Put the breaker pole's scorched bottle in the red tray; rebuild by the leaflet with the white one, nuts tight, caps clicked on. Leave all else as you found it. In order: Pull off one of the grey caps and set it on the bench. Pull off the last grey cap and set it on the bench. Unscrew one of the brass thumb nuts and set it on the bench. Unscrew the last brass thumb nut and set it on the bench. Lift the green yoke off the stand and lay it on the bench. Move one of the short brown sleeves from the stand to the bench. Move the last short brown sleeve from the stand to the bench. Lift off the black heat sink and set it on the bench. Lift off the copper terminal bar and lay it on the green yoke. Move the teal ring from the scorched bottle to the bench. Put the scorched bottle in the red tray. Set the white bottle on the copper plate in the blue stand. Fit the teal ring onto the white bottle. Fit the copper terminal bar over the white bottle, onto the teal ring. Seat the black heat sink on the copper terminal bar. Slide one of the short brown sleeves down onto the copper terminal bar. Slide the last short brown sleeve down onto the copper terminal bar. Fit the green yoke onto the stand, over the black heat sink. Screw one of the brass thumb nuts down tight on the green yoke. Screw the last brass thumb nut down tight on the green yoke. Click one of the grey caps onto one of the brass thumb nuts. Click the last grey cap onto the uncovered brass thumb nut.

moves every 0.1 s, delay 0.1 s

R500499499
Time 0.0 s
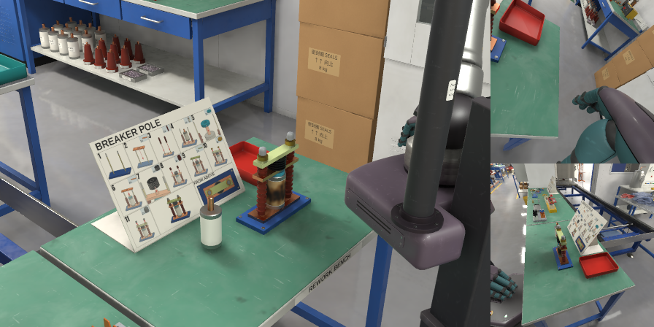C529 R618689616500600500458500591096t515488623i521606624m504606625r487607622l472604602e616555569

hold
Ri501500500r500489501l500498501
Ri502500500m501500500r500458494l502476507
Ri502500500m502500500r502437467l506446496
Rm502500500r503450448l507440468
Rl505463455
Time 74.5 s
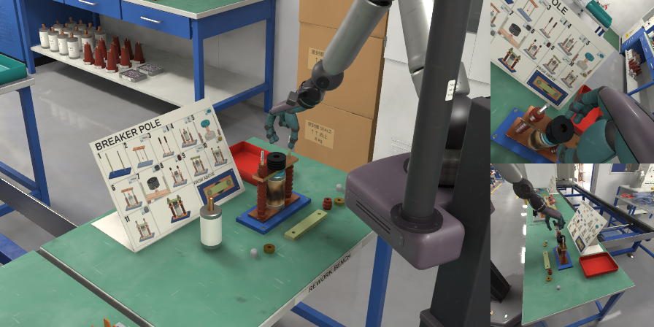C529 R525678607500600500424500564039t515519624i524574626m506574625r490540566l478539559e581550562

R470539489
R487546495
R497540498t500503500i500496500m500498500
R500526499t500505500i500493500m500495500
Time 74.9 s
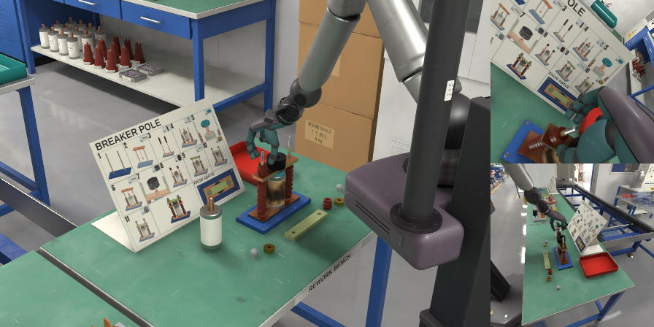C529 R514689604500600499424500564039t515520624i524574626m506574625r490540566l478539559e563556560

R501515499t500505500
R501508499t500504500i500493500m500495500
Rt500504500i500493500m500495500
Rt500504500i500493500m500495500
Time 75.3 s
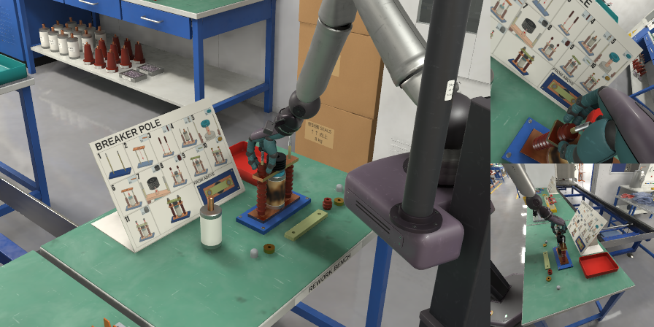C529 R514695603500600500423500564026t515525624i524565626m506568625r490540566l478539559e557561562

Rt500504500i499493499m500495500
Rt499500500i499498499m500495500
Rt500499500m500495500
Rt500506499i499496499m500498499
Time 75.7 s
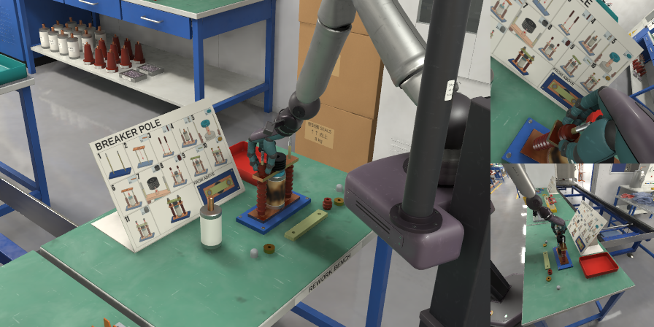C529 R514695603500600500423500564020t515526625i524561626m506563626r490540566l478539559e557562562

Rt501513497i499493498m500497498r500500497l501501498
Rt501515496i499492498m500496497
Rt501513497r500500497l501501497
Rm499494498r500500497
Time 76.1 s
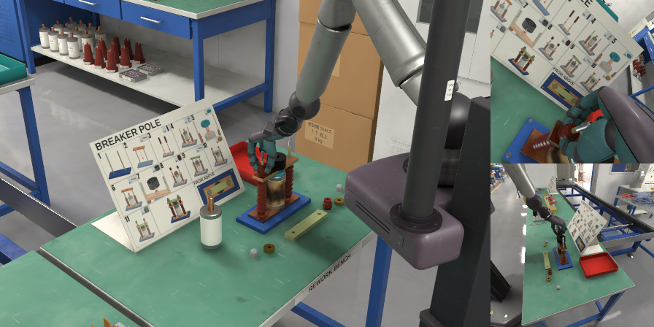C529 R514695603500600500423500564018t515529624i524560626m507563625r490540563l479540557e557562562

Rt501511497r500500497l500500498
R503499500t502512497r500500497l500500498
hold
Rt501513496i499491497m500494497r500501497l500501498
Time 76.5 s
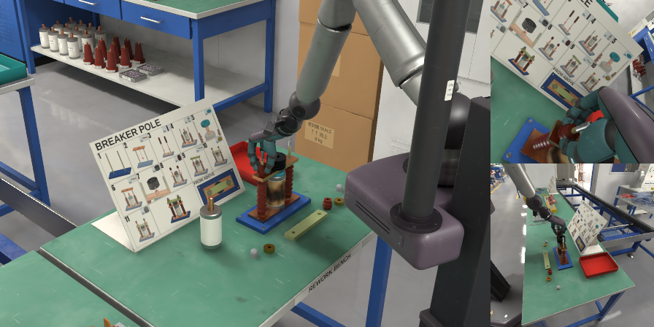C529 R514695603500600500423500564018t515529624i524560626m506562625r490540560l479540555e557562562

Rt501515496i498490497m500493497l500501498
Rt501516495r500501498l500501498
Rm500492497r500501498l500501498
Rt501516495i498489496
R503497500r499501499
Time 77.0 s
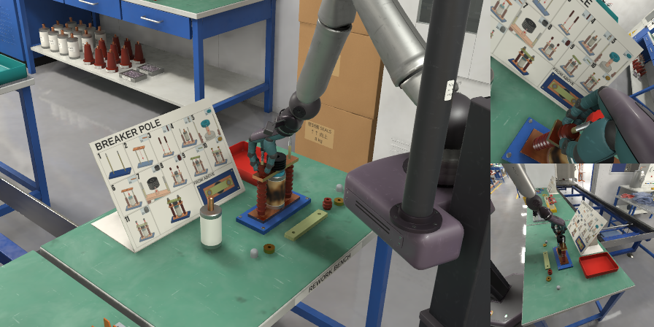C529 R514695603500600500423500564017t516529624i524560626m507562625r490541557l478542551e557562562

R503490500
R503479500
R502461500
R503446499
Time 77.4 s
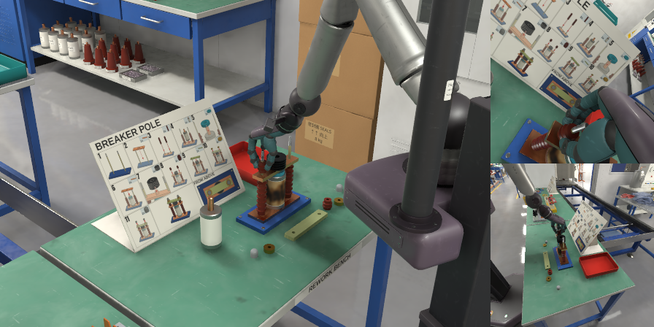C529 R514690603500600500423500564017t515529624i524560626m507563625r490542556l478542551e561558561

R503435499
R505441495
R510471483
R513505471
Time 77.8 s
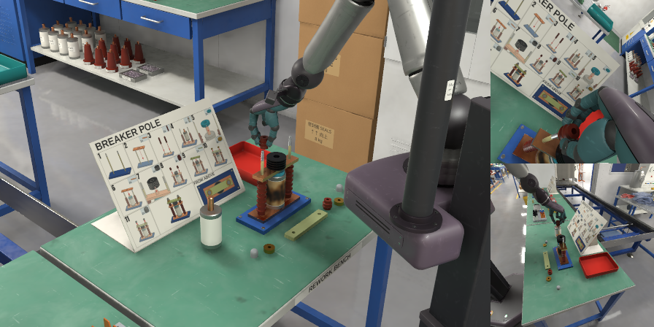C529 R515673603500600500424500565017t515529624i524559626m507562625r490542556l478542551e572549556

R514535464
R514550465e446521491
R515558468
R515560471
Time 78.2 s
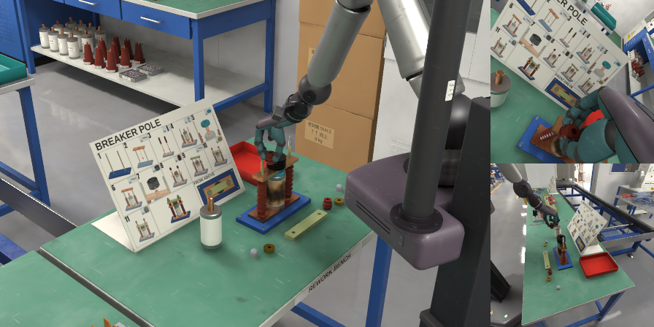C529 R519684592500600500423500564017t514529624i524559626m507562625r490542556l478542551e565549551

R514562473
R513564476
R512565477
R511565479t503516495i498491497m499492496r500501500
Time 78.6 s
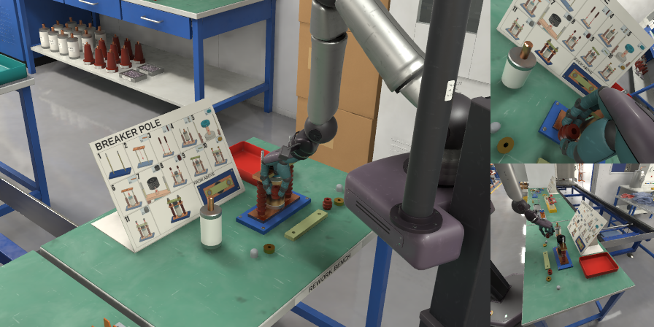C529 R523704584500600500424500564017t514529624i524559626m507562625r490542556l478542551e547564554

R510564481
R508560484
R506549489e476554506
R504535494t502511497i499494498m500495498
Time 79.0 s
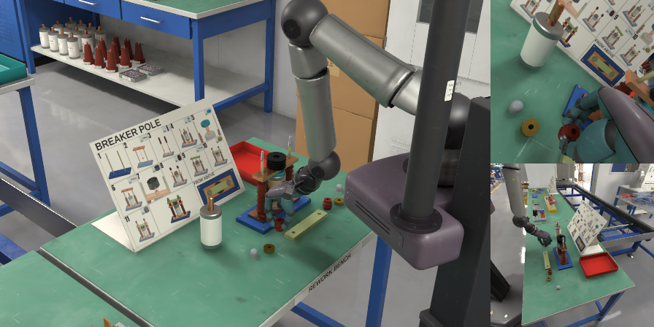C529 R525725578500600500424500564017t515529624i524559626m506562625r490543556l478542551e534585559

R502520497t500503500i500499500m500499500
R502510499t500499500i500502500m500502500
Rt500497500i500504500m500504500
Rt500494500i500509500m500507500r500499501l500500501
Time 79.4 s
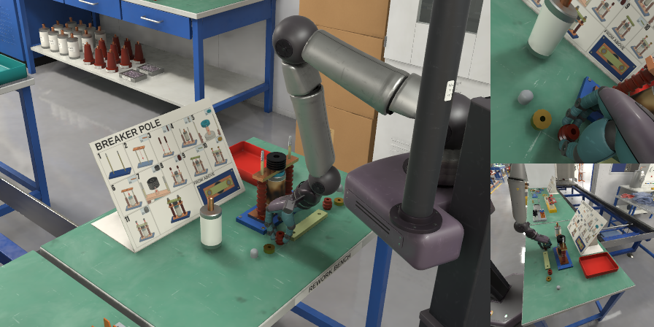C529 R526732577500600500424500564020t515527625i524561626m506564625r490543556l478542551e530595560

R501500500t500490500i500514500m500510500r500499502l501498503
Rt500494500i499510500m500507500r500498506l500499503
Rt500498500r500500505l501498505
Rr500499503l500499503
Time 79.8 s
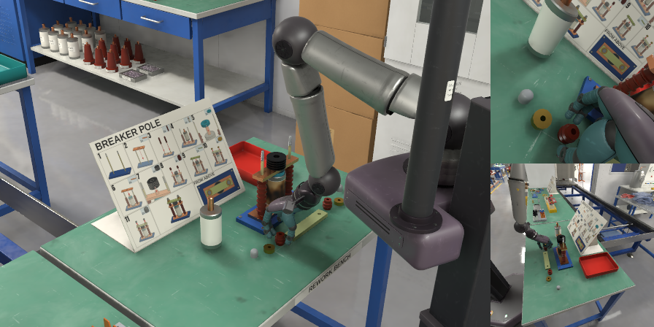C529 R526733577500600500424500564040t515519624i524574626m506573625r490541560l478540554e530596560

R501493499r500500502l500500503
R501485500t500499500i500501500m500502501r500500502l500500502
R502469502t500487500i500513500m500514501r500500502
R503453506t500486500i500514500m500515500r500500502l501500501
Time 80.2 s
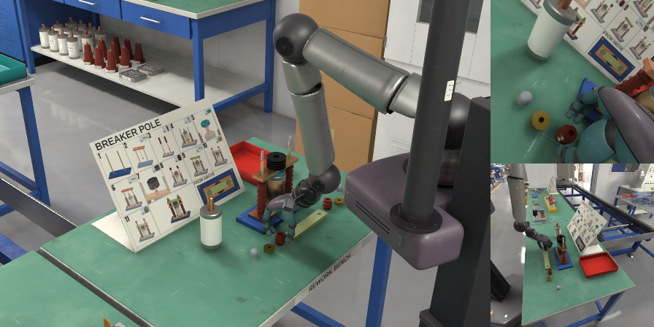C529 R526730577500600500424500564041t515519625i524575626m506575626r490541564l478540558e530594560

R506440511r500500502l501500501
R508434517
R510434524
R512436531
